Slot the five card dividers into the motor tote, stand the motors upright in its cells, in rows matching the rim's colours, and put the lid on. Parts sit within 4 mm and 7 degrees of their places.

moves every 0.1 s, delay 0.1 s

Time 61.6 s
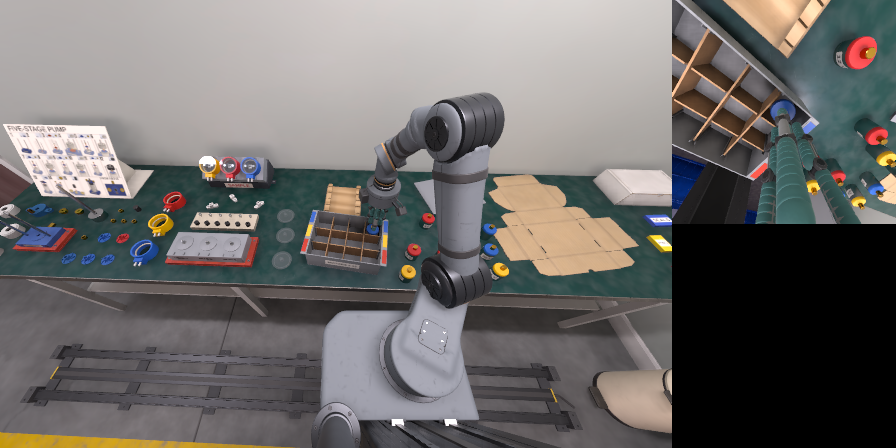C555 R535664369500600500527500596025e547550331 E500554

R518487470500513500500
R523495463499515500500
R526499457499516500500
R527500454499516500500
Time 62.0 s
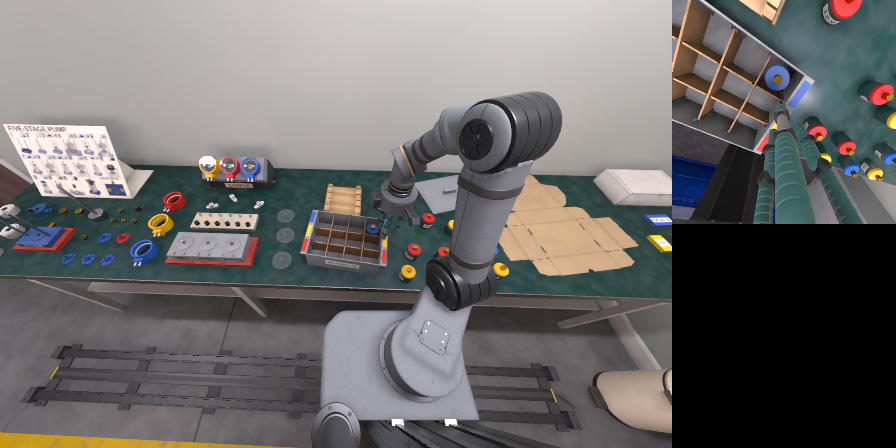C555 R543659355500600500544500590036e554543317 E500554

R527500454499516500500e525494463
R525501459499516500500e525497466
R522502464499515500500e521498472
R517506472499511500500e516500481
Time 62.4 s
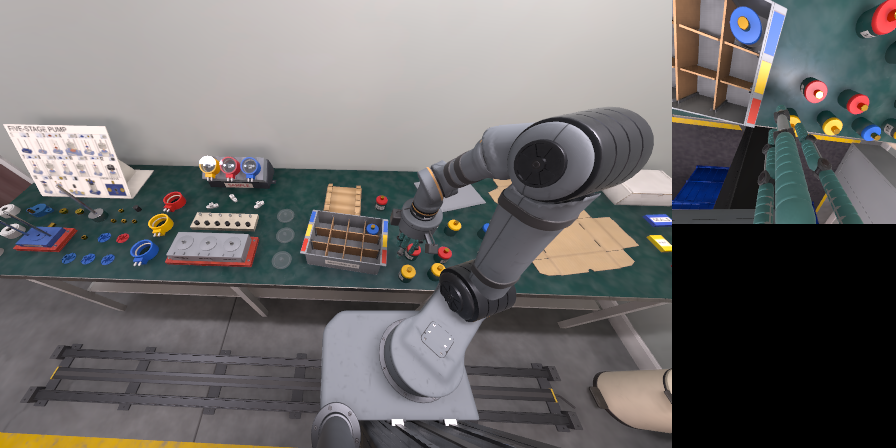C555 R554659336500600501565500576036e563540301 E500554

R513510477499506500500e512502489
R508513486e506504499
R504513493e501504506
R501508498
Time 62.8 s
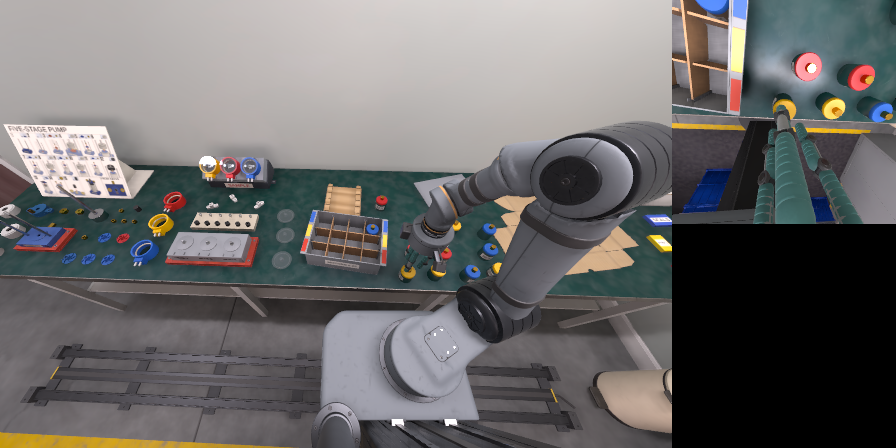C555 R559664327500600500571500571036e569542297 E500554

hold
R500500500
hold
hold
